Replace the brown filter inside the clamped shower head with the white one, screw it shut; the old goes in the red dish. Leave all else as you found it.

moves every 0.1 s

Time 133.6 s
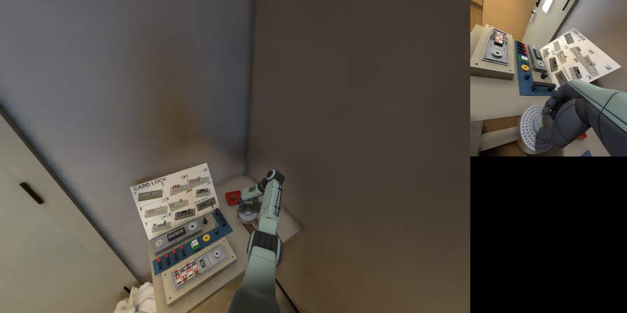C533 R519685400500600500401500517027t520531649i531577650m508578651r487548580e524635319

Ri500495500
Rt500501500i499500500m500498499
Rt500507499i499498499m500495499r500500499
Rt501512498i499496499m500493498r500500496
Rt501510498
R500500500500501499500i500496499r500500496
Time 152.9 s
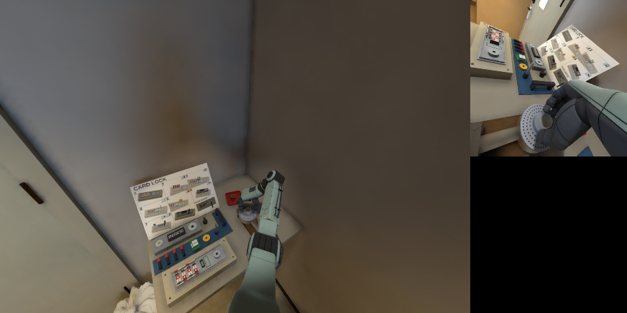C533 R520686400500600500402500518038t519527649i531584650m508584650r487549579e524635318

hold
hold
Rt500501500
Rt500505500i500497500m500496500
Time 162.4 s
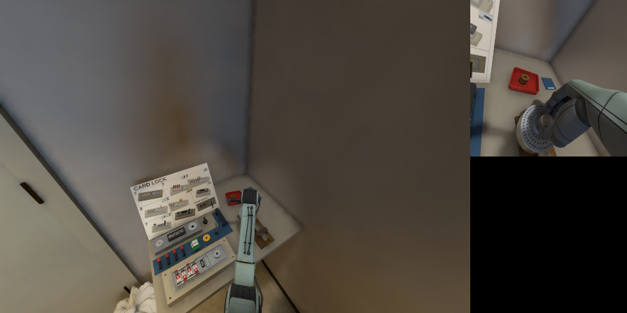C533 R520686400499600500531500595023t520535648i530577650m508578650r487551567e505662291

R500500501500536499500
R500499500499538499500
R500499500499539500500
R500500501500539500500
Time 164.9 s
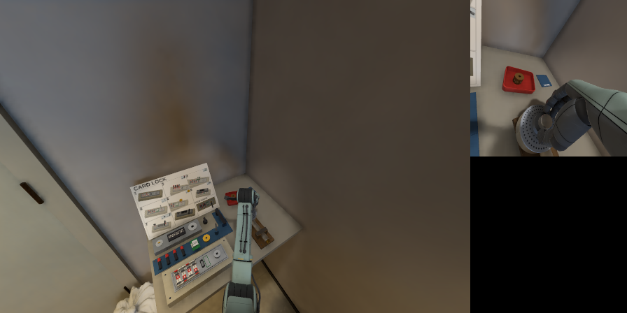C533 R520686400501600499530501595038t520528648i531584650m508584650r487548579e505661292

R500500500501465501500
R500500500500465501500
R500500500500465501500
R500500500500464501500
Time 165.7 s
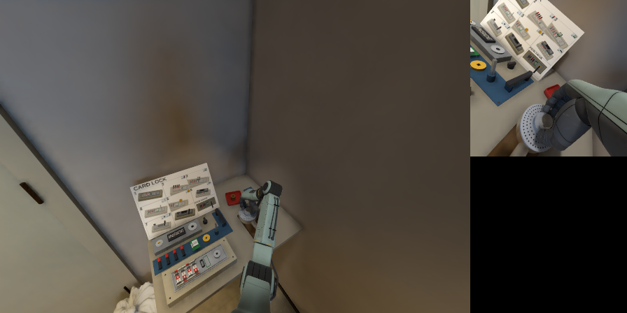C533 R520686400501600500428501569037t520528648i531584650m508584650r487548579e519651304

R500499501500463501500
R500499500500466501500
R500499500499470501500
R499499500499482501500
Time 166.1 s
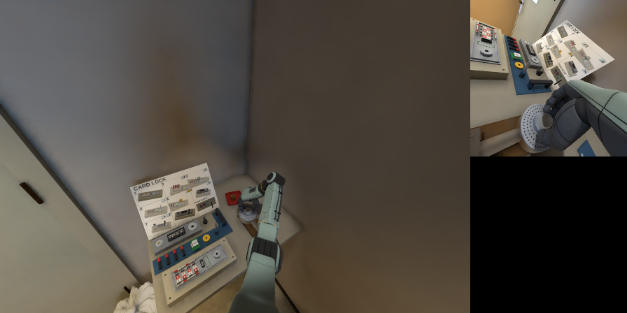C533 R520686400500600500403500523037t520528648i531584650m508584650r487548579e524637317

R499499500500494500500
hold
hold
Rt500503500i500496500m500496500
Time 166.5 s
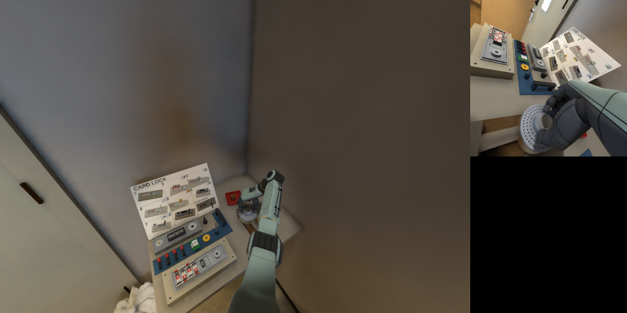C533 R520686400500600500402500518037t520528648i531584650m508584650r487548579e524635319

Rt500504500i500495500m500495500
Rt500504500i500495500m500495500
Rt500504500i500495500m500495500
Rt500503500i500495500m500495500
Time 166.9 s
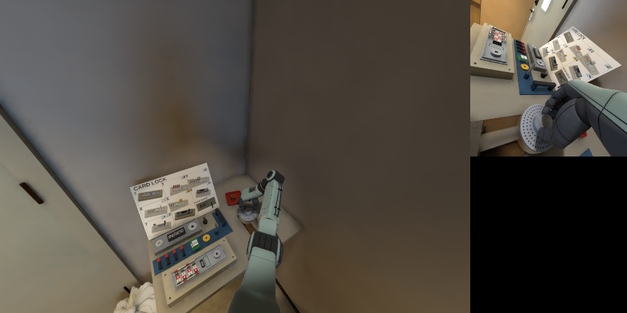C533 R520686400500600500402500518028t520532649i531579650m508579650r487548579e524635318

Rt500499500i500495500m500498500
Rt500502499i500499499m500498499
Rt500508498i499497499m500496498r500501498
Rt501513497i499496498m500494497r500500496
Rt501510498i499496499m500496498
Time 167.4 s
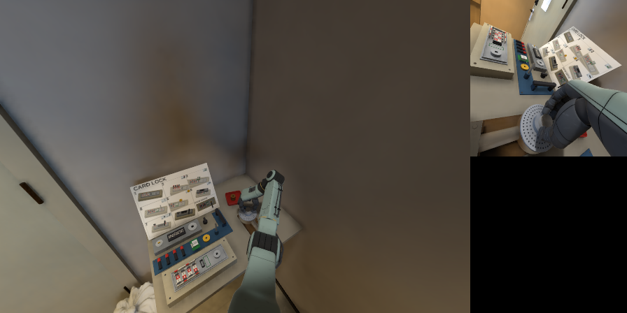C533 R520686400500600500402500518024t520534648i531577650m508577650r487549577e524635318

R500499500500507500500m499495498r500500497
R500499500500521500500i499495499r500500497
R500499500500531500500r500500497
R500499499500535500500t501510498r500501497
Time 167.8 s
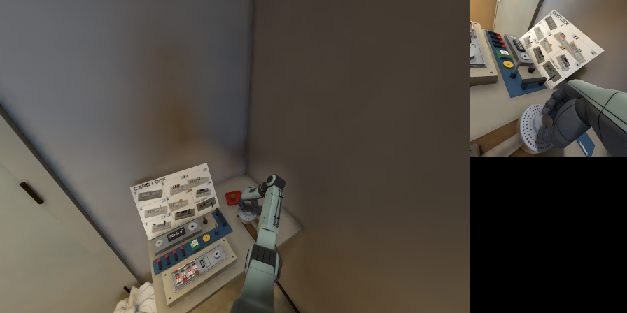C533 R520686400500600499414500550024t520534648i531577650m508577649r487548573e522643311

R500500500500538500500t501511497i499494498r500501497
R500500500500539500500t501512497i499493498m500494498r500501497
R500500500501539499500r500501497
R499499500501538499500
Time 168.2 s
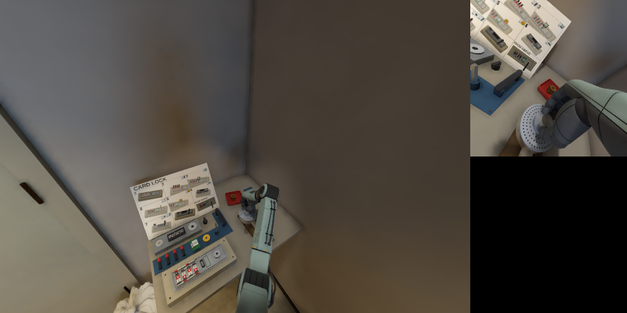C533 R520686400500600500457500590023t519534648i531576650m508576649r487550569e516656298

R499499500500538500500r500501498
R500500500500537500500
R500499500500536500500
R499499500500535499500
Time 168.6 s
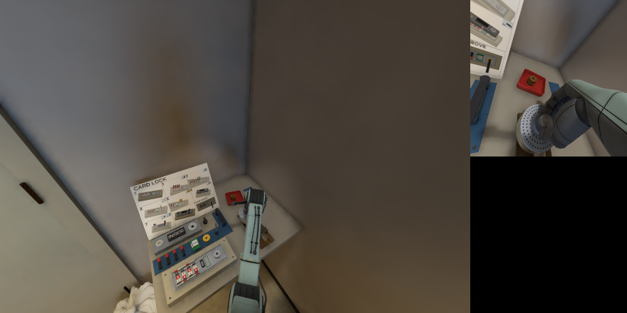C533 R520686400499600500512500599023t519534648i531576650m508576649r487551568e509661291

R499499500500535499500
R500499500500535500500
R500499500500536500500
R499499500499537499500
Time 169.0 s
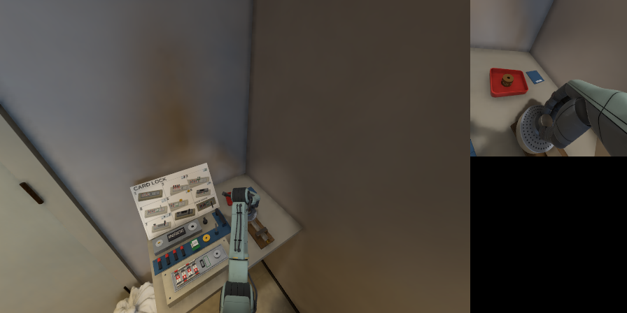C533 R520686400499600500562500578023t519534648i531576650m508576649r487551568e502661292

R499499500499538499500
R500499500500538499500
R500499500500539500500
R500499500499539500500
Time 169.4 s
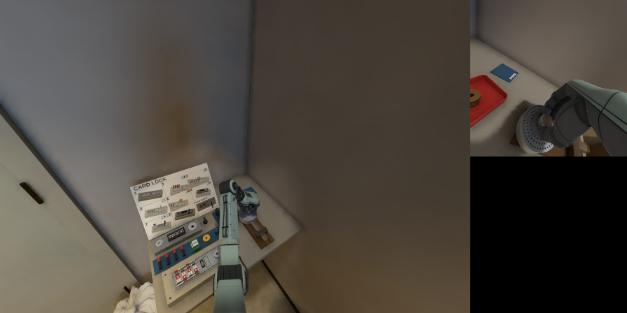C533 R520686400499600501595500530023t519534648i531576650m508576649r487551568e497655302

R500499501499539500500
R500498500499532500500
R500498500499516500500t503513497r500501500
hold
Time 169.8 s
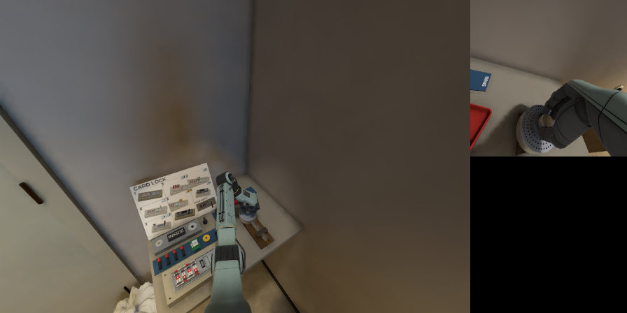C533 R519686400500600500600500493023t519534648i531576650m508576650r487551568e494645313

R500498499500500500500
hold
Rt501507499i499496499m500497499
R500499500t500501500i500499500m500499500
R500499500500499500500t499499500i500501500m500501500
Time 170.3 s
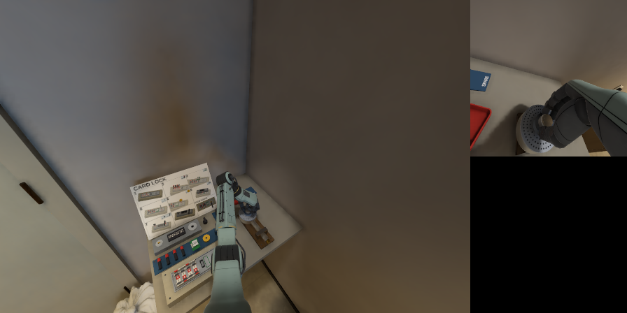C533 R519686400500600500600500493024t519533649i531577650m508577650r487552568e494645313

R500499500500497500500
R500499500500489500500t500499500i500501500m500501500
R500500500500475500500i500501500m500501500
R500501499500465500500t500496500i500504500m500505500
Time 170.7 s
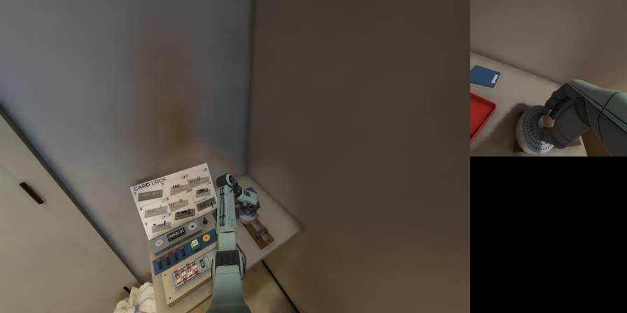C533 R519686400500600500599500514028t519532649i531578650m507579650r487552568e495649308

R500500499500462500500t500494500i500506500m500507500r500498505
R500500499501461500500t500495500r500499506
R500501500501461501500t500499500m501502500r500499506
R500501500500462501500r500499506
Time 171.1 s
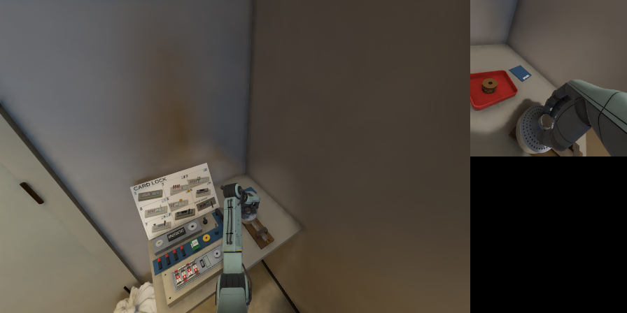C533 R519686400500600500574500567039t519527649i531584650m508585650r487550573e499659296

R501500499500464500500r500499505
R501500499501465500500r500499505
R500501500500465501500
R500501500500464501500
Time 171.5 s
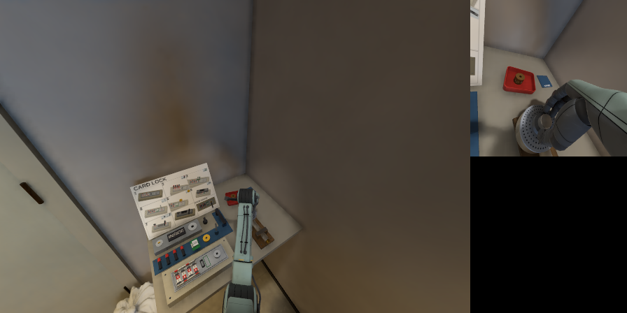C533 R520686400501600499528500596038t519528649i531584650m508585650r487549579e505661291

R500501500500464501500
R500501500500465501500
R500500500500464502500
R501500500499463502500
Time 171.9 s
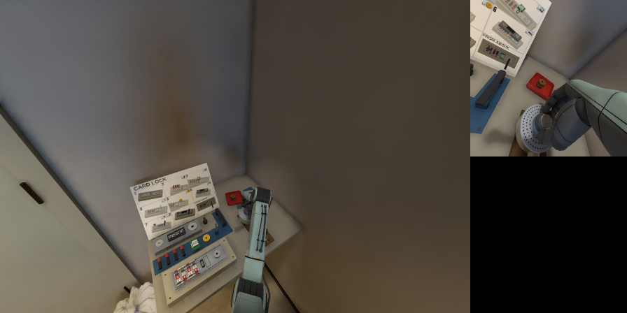C533 R519686400501600500473500596038t519528649i531584650m509585650r487549580e512659294

R501500500499463501500
R500500500499462501500
R500500500499461501500
R500499500499461501500
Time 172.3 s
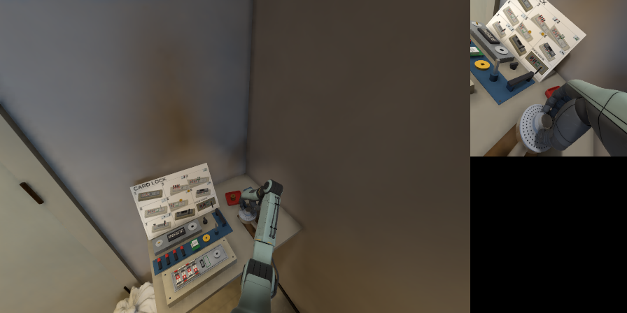C533 R520686400501600500424501565038t519528649i531584650m509585650r487549580e520650305

R500499500499463501500
R500499500500466501500
R500499499500473500500
R499499500500486500500
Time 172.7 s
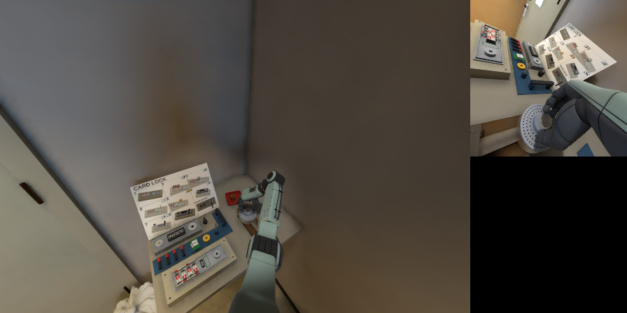C533 R520686400500600500402500520038t519528649i531584650m509585650r487549580e524636317

hold
hold
R500500499
Rt500503500i500496500m500497500
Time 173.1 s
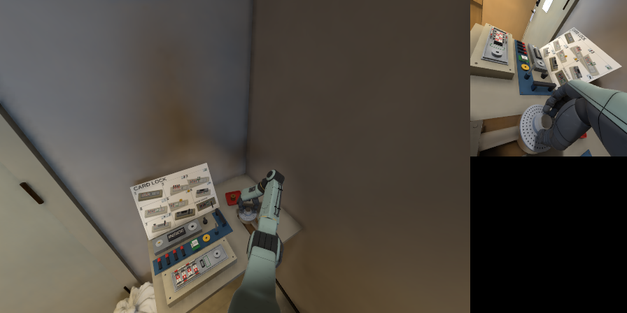C533 R520686400500600500401500517038t519528649i531584650m509585650r487549580e524635319

Rt500505500i500494500m500495500
Rt500505500i500494500m500495500
Rt500504500i499494500m500494500
Rt500501500i499494500m500494500
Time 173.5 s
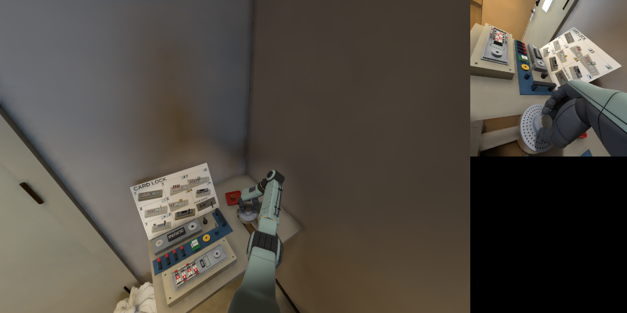C533 R520686400500600500401500517027t519532649i531578650m508579650r487549580e524635318

Rt500499500i500499500m500494500
Rt501506499i500496499m500498499r500500499
Rt501515496i499494497m499496497r500500496
Rt502519495i499492497m499494496
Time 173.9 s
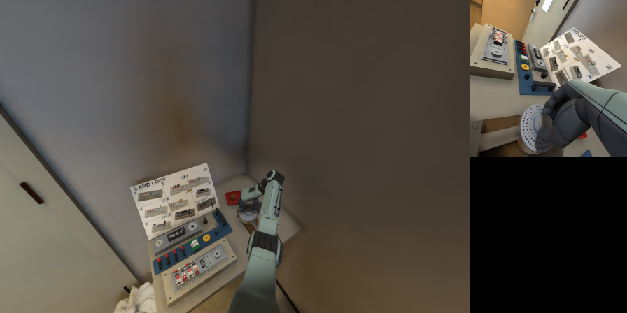C533 R520686400500600500401500517024t519533648i531576650m508577650r487549577e524635318

Rt501514497i499494498m499495498r500500496
R500499500500505500500i499493498m500494498r500500497
R500499500500518500500r500500497
R500500500500529500500r500500497
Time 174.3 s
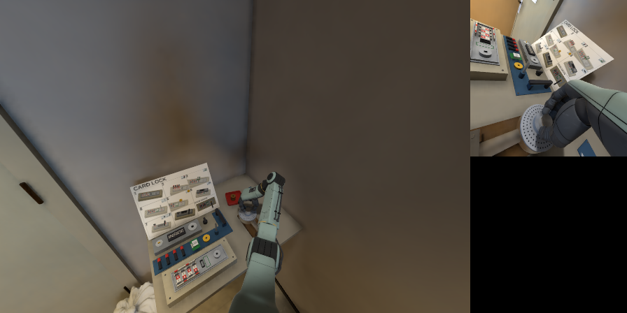C533 R520686400500600500406500535024t519534649i531576650m508577650r487549573e524639315

R500500500500535500500t502514496i498492498m500493497r500501497
R500500500500538500500t502516496i498491498m500492497r500501497
R500500500500539500500t502518495i498490497r500501497
R500500500500539500500r500501497
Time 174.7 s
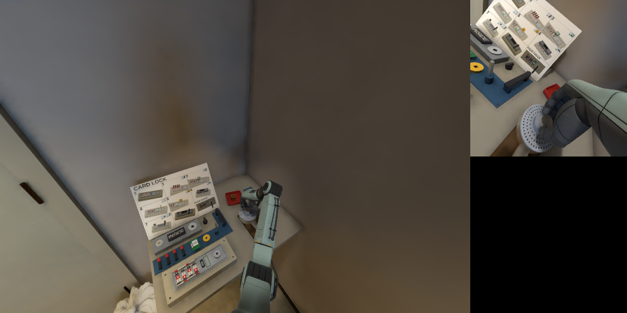C533 R520686400500600499441501581023t519534648i531576650m508577650r487550570e518652302

R500500500501538500500
R500500500501538499500r500501498
R500500500500537499500
R500500500500536500500
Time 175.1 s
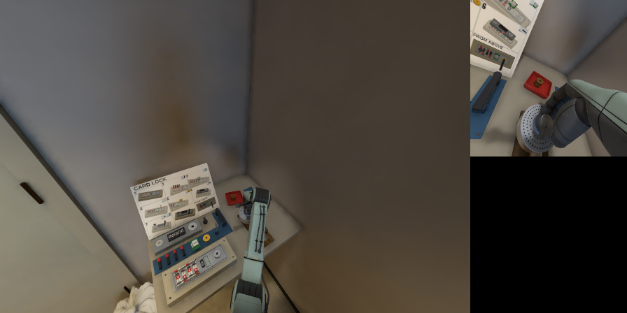C533 R520686400500600500495500600023t518534648i531576650m509577650r487551567e511660293

R500500500500535500500
R501500500500533499500
R501500500500529499500t505517495m499490496
R501499500500525500500
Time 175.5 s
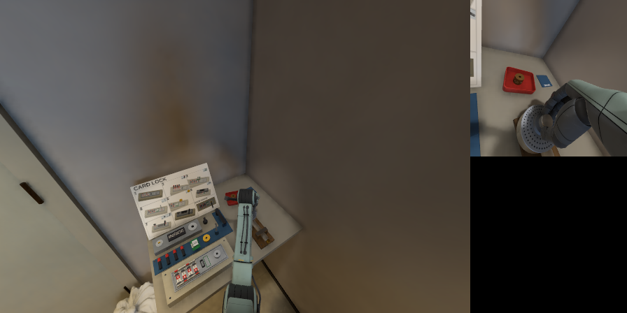C533 R520686400499600500541500591022t515535648i531576650m508577650r487551567e505662291

R501499500500518500500t508517495
R500499500500508499500
hold
hold
Rt509517496m499492497
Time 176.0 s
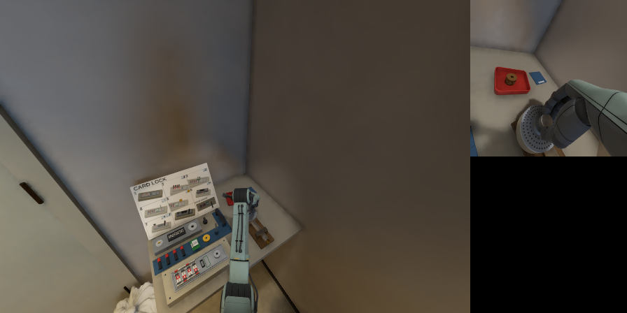C533 R519686400500600500551500586022t516535648i531576650m508577650r487551567e503661292

R500499500500501500500
hold
hold
hold
Rt510517495
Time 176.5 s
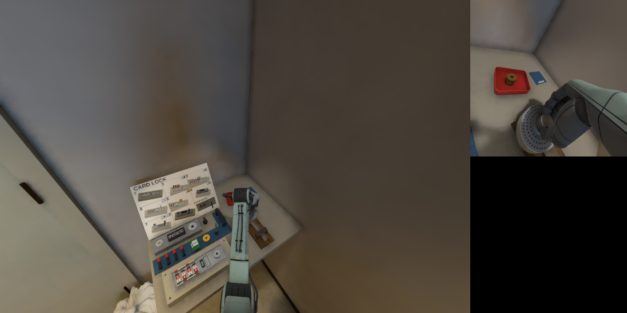C533 R519686400500600500551500586022t516535648i531576650m508576649r487551567e503661292

R500498500
hold
hold
R500498500500507500500
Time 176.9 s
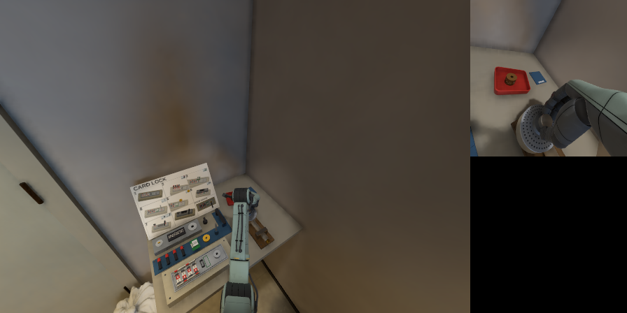C533 R519686400500600500552500585022t517535648i531576650m507576649r487551567e503661292

R500498500500514500500
R500498500500516500500
R500498500501515499500
R499498500500510499500
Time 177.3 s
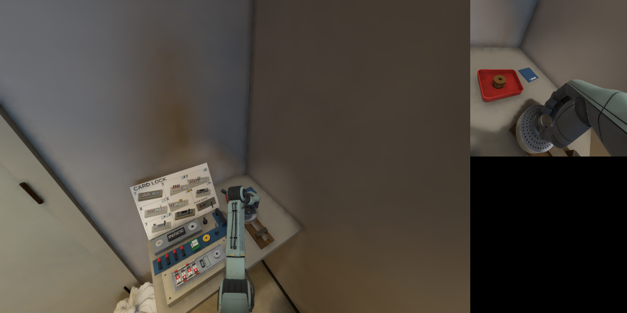C533 R520686400500600500569500572022t518535648i531576650m507576649r487551567e500660294

R499498501500504500500
hold
hold
R500498501500507500500
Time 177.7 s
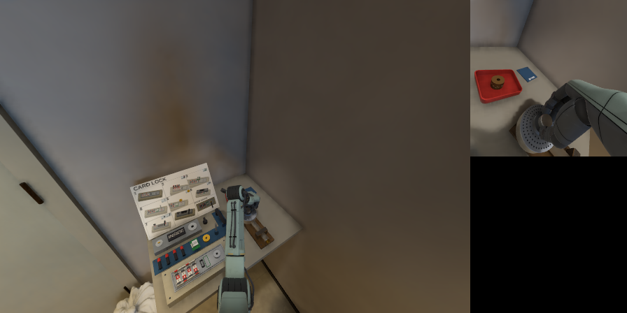C533 R519686400499600500571501570022t518534648i531576650m507576649r487551567e500659295

R500498501500514500500
R499498501500516500500t509518495i498489497
R499498500500515499500
R500498500500510499500
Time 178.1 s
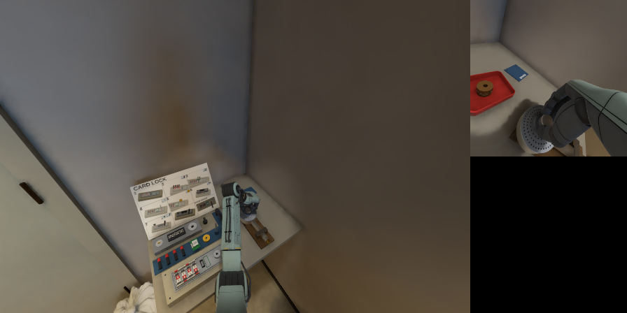C533 R519686400500600500585500553022t524535648i531575650m507577650r487551567e498657298

Rt503518495i498491497
hold
Rt499516495m500491496
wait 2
Rt499508498i499496499m500495498
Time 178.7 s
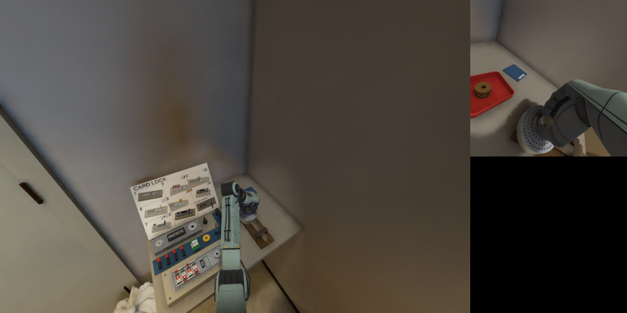C533 R519686400500600500585500552021t524535648i531574650m507577650r487551567e498657299

Rt501500500i500501500m500500501
Rm500501500
Rt500499500i500501500
Rm500501500
Rt500499500i500501500m500501500
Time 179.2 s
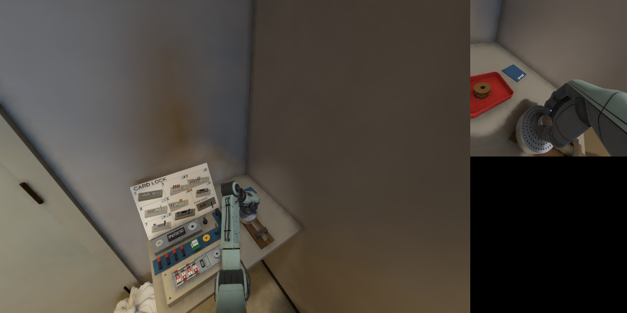C533 R519686400500600500586500552026t525533648i532577650m507579650r487551567e498657299

Rt499496500i500505500m500505500r500500501
R500499499t497490500i499512500m500508500r500498506
R500493499t496488500i499514500m501511500
R500485499t496488500i499513500m501511500r500499506
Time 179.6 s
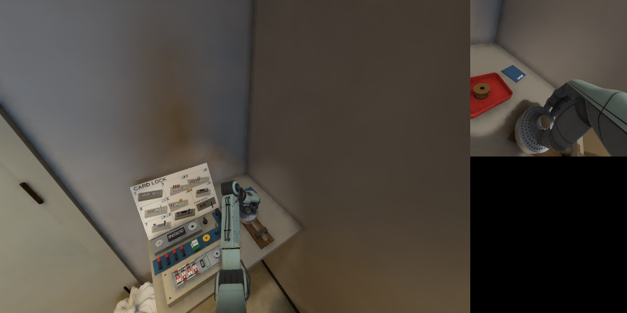C533 R519684400500600500586500552047t522523649i531590650m508588650r487549573e498656300

R499474496t497492500i500508500m501509500r500499507
R499464490r500499506
R498461481
R497463474r500500502
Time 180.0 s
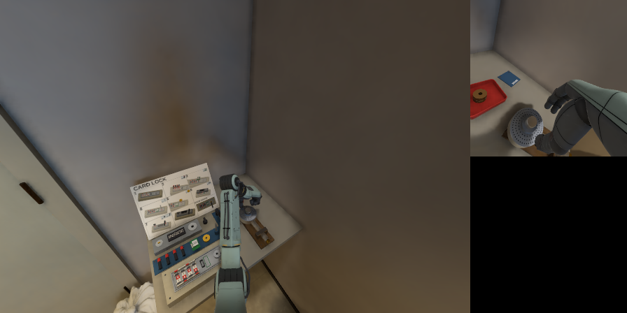C533 R519668394500600501586500552060t520517649i531595650m508595650r487548579e497656301

R497473477
R498483484
R499493492
hold
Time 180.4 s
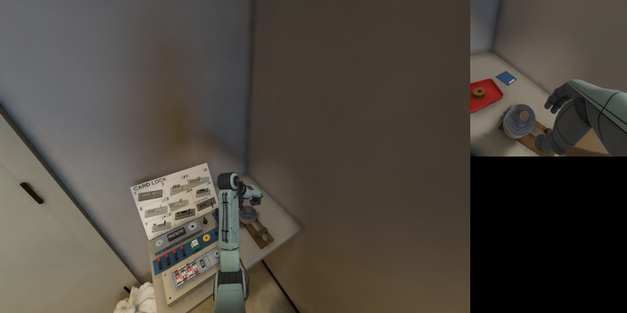C533 R518662388500600500586500552060t520516649i531595650m508595650r487548580e497656300

R500500500
hold
hold
hold
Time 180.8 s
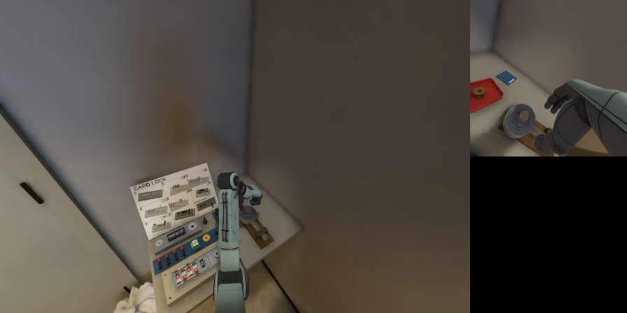C533 R518662388500600500586500552060t520516649i531595650m508595650r487548580e497656300

hold
hold
hold
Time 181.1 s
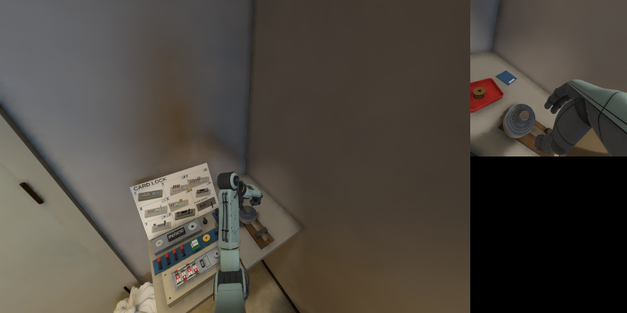C533 R518662388500600500586500552060t520516649i531595650m508595650r487548580e497656300

R500500500
hold
hold
hold
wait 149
done
